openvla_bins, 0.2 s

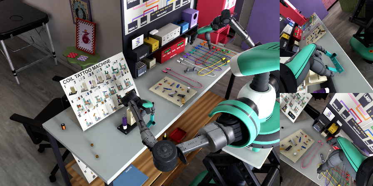R 364 -286 1500, 0 77 64, -85 -34 41, 96, tips 15 -12 123, 21 106 124, 4 106 125, -13 107 122, -28 104 102. L 37 131 1336, 2 76 65, -69 48 -55, 55, tips 15 1 125, 15 -93 126, 7 -45 63, -10 -42 56, -22 -42 51. Base. Camera 1950, 0 -76 -65

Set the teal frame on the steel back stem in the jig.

128 128 128 128 128 128 255 128 128 128 128 128 128 128 128 128 128 128 128 128 128 128 122 109 114 128 129 129 106 128 128 128 128 128 128 128 128 128 128 128 128 128 128 128 128 128 128
